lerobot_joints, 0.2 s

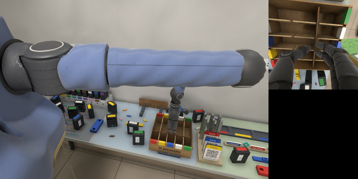R joints 92 88 -124 105 -61 -7 -62, 467 -697 123, -2 2 -100, -97 22 3, 16, tips 0 -20 177, 15 18 178, -15 18 178. Torso joints 918. Base. Camera -378 -494 923, 86 4 -51, 4 -100 -1
{"j1.pos": 92.1, "j2.pos": 88.2, "j3.pos": -123.6, "j4.pos": 105.4, "j5.pos": -60.5, "j6.pos": -6.9, "j7.pos": -62.0, "grip.pos": 10, "thumb_x.pos": 0.0, "thumb_y.pos": -19.9, "thumb_z.pos": 176.7, "index_x.pos": 15.2, "index_y.pos": 18.4, "index_z.pos": 178.0, "middle_x.pos": -15.2, "middle_y.pos": 18.4, "middle_z.pos": 178.3, "t1.pos": 918.2, "forward.pos": 0.0, "left.pos": 0.0, "turn_left.pos": 0.0}

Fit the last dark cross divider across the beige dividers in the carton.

{"j1.pos": 93.1, "j2.pos": 87.6, "j3.pos": -120.7, "j4.pos": 107.0, "j5.pos": -60.8, "j6.pos": -8.8, "j7.pos": -60.1, "grip.pos": 12, "thumb_x.pos": 0.0, "thumb_y.pos": -20.8, "thumb_z.pos": 176.7, "index_x.pos": 15.2, "index_y.pos": 19.4, "index_z.pos": 178.0, "middle_x.pos": -15.2, "middle_y.pos": 19.4, "middle_z.pos": 178.3, "t1.pos": 918.0, "forward.pos": 0.0, "left.pos": 0.0, "turn_left.pos": 0.0}
